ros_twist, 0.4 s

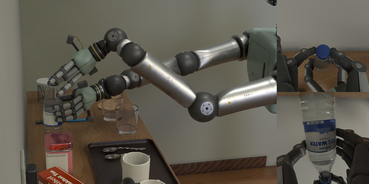R 891 204 112, 86 47 -19, -48 88 0, 52, tips 0 -38 144, 23 31 146, 0 32 146, -23 31 146. L 886 202 215, 83 6 -55, 7 -100 -1, 24, tips 0 22 144, 23 -89 140, 0 -20 146, -23 -88 141. Camera 771 1622 700, -10 -93 -35, -99 10 3

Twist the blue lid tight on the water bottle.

right_twist: {linear: {x: 0.000, y: 0.001, z: 0.000}, angular: {x: 0.00, y: 0.00, z: 0.00}}
right_gripper: {position: 0.037}
right_thumb: {thumb_x: 0.000, thumb_y: 0.000, thumb_z: 0.000}
right_index: {index_x: 0.000, index_y: 0.000, index_z: 0.000}
right_middle: {middle_x: 0.000, middle_y: 0.000, middle_z: 0.000}
right_ring: {ring_x: 0.000, ring_y: 0.000, ring_z: 0.000}
left_twist: {linear: {x: 0.003, y: 0.013, z: -0.001}, angular: {x: 0.00, y: -0.01, z: -1.04}}
left_gripper: {position: 0.009}
left_thumb: {thumb_x: 0.000, thumb_y: 0.008, thumb_z: 0.005}
left_index: {index_x: 0.000, index_y: 0.011, index_z: 0.004}
left_middle: {middle_x: 0.000, middle_y: -0.010, middle_z: 0.006}
left_ring: {ring_x: 0.000, ring_y: 0.000, ring_z: 0.000}
